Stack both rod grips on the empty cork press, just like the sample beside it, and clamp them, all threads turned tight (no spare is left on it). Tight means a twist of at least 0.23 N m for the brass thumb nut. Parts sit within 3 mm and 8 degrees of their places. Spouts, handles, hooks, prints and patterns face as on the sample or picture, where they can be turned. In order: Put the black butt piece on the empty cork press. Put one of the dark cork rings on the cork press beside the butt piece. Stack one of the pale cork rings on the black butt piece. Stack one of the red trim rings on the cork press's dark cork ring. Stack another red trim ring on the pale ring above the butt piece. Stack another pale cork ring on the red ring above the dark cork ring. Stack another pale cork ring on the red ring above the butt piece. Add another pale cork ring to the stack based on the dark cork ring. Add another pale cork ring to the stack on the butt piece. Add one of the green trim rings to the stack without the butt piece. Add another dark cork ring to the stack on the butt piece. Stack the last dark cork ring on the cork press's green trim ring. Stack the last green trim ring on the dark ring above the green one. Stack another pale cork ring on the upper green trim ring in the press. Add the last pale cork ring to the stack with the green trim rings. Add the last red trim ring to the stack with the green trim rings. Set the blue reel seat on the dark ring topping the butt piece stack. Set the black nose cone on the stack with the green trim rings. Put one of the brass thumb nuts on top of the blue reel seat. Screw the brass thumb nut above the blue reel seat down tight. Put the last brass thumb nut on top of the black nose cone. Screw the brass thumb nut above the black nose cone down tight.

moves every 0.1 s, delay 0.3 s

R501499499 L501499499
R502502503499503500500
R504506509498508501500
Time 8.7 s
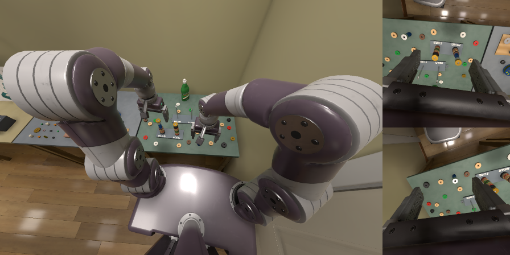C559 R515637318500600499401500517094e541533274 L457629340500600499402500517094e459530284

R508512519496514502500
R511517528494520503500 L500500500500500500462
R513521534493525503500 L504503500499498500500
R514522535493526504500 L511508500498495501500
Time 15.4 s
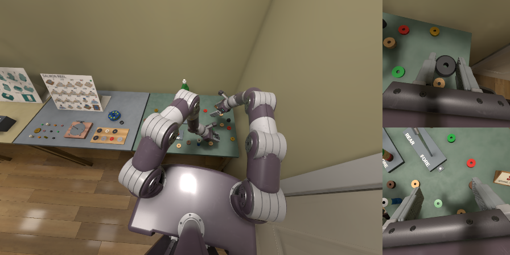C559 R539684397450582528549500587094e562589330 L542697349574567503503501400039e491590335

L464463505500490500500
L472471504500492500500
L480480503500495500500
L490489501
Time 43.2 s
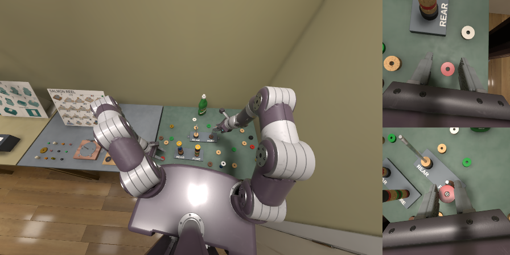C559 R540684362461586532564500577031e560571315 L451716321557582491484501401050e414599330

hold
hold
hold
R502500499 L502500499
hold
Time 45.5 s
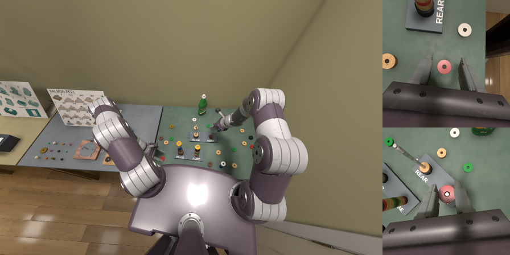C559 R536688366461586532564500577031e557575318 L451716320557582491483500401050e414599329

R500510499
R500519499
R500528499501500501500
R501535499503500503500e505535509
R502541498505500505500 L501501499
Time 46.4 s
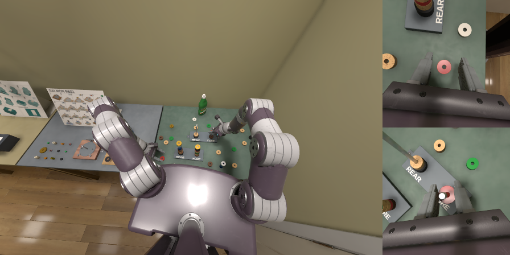C559 R535709366456582536564500577031e559595323 L451717320557582491483500401050e413600329

R502508499 L500508499
R502504499 L501504498
hold
hold
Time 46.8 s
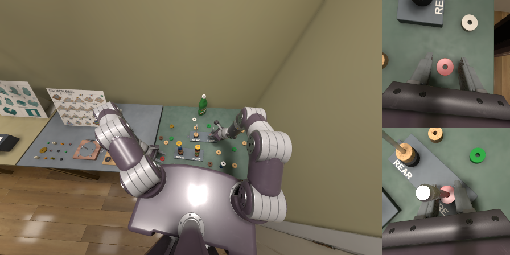C559 R536718365456582537564500577031e560605323 L451725319557582490483500401050e413608329

hold
R501500498500500500516 L501499499500500500479
hold
hold
hold
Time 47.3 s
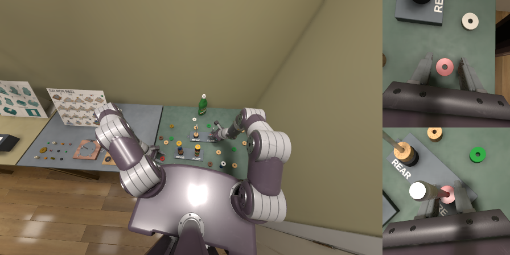C559 R536719366456582537564500577037e560605324 L451725319557582491483500401044e413608330

R503497497 L500494500
R509493492 L501485501500500501497
R518488487500501500503 L507476507
R527484484 L516470518
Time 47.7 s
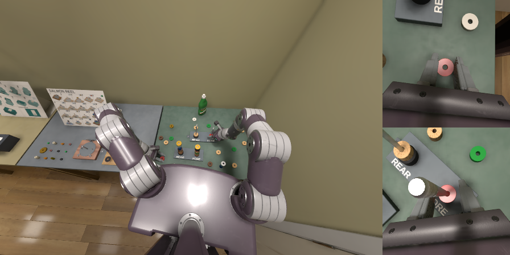C559 R537718365456582537564500577047e560605323 L451724319557582491483500401031e413608329

R536487490500504500500 L524468528
R544493504500507500500 L529469533
R549498516500510500500 L532470534500500500500
R550501519500511500500 L534471533
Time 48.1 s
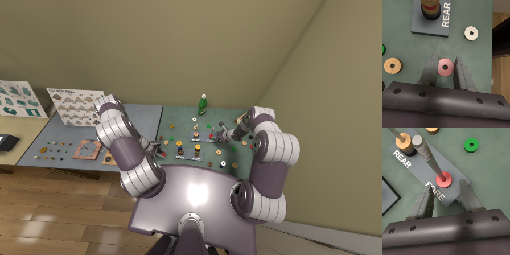C559 R546713361457582538566500575050e568599321 L456713327556583490483500401031e422596335

R550500519500511500500 L536471531501500500500
R550500518500511500500 L538471529501500500500
R550500518500511499500 L539472526501500501500
R549500518500511499500 L540473525
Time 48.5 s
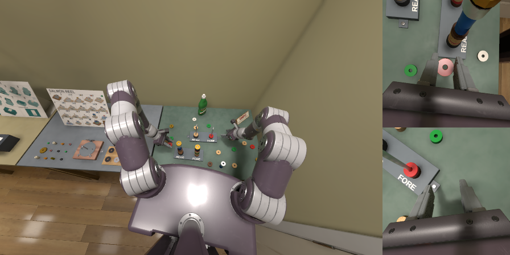C559 R566713368462582544576500565050e580601320 L469701341554583490483500401031e439584339

R549500518500511499500 L540472525500500501500
R548500518500511499500 L540472525500500501500
R541499516500509499500 L540473525501500501500
R530499512501507500500 L539473525501500501500
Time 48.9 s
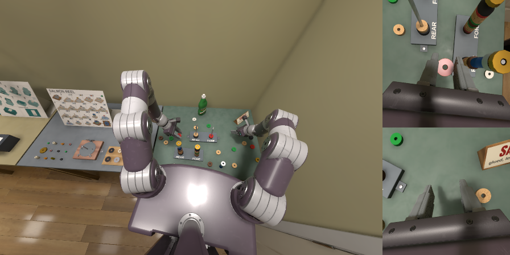C559 R587714376470582549585500552050e589605319 L485690352552585491483500401031e455574339

R518499507501505500500 L533476521
L524482516
L514489509
L505495504501500500500
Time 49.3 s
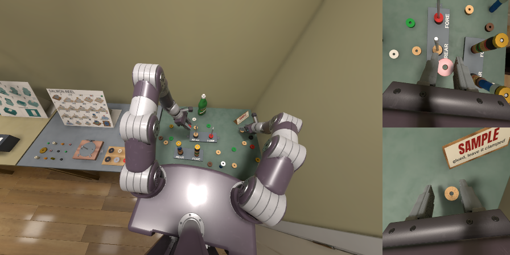C559 R600714382475582552590501543050e594609319 L501680363550586491483500401031e467567337

hold
L499499499
hold
hold
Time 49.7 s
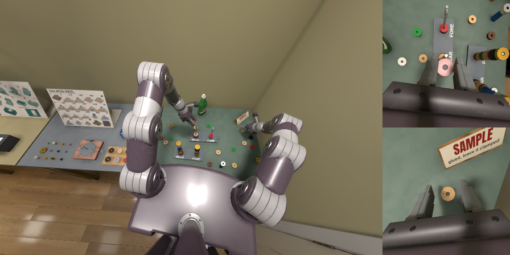C559 R601714382475582552590500543050e594609319 L505677365550586492483500401031e469566336

hold
R498498499 L498500499
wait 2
L498499499
hold
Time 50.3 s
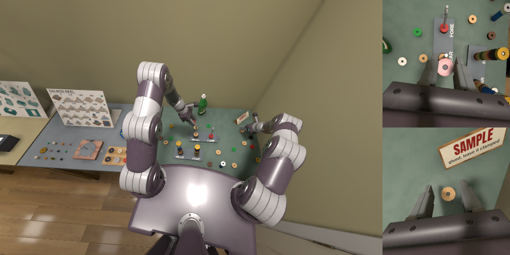C559 R600714382475582552590500543050e594609319 L504677365550586492483500401031e469567336

L500499499
L505499498
L510500497
L513500496
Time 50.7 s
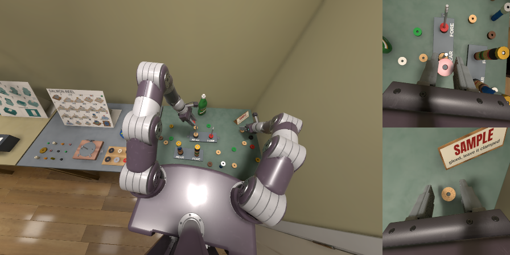C559 R600714382475582552590500543050e594609319 L504677365550586492483500401031e469567336

L512501497
L508502498
L504503498
L501503499
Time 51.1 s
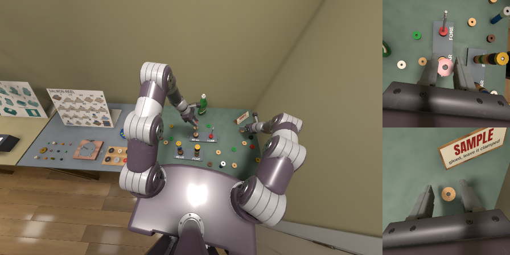C559 R600714382475582552591500543050e594609319 L509678365550586492483500401031e472567336

L500504499
L499506499
L499506499
L499504499
